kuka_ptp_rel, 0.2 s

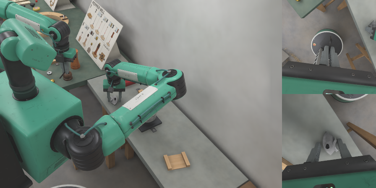R joints 98 11 -109 98 -84 71 -137, 518 44 895, -1 0 -100, -67 74 1, 46. L joints 132 55 -111 138 -64 83 103, 363 213 1087, -1 0 -100, 44 -90 -1, 4. Torso joints 615. Base. Camera -237 -661 1855, 61 43 -66, 61 -79 5

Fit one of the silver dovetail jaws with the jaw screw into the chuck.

R: PTP_REL {A1 -0.07, A2 0.26, A3 0.07, A4 0.17, A5 -0.19, A6 -0.32, A7 -0.04}
R: GRIP(6.4)
L: GRIP(0.0)
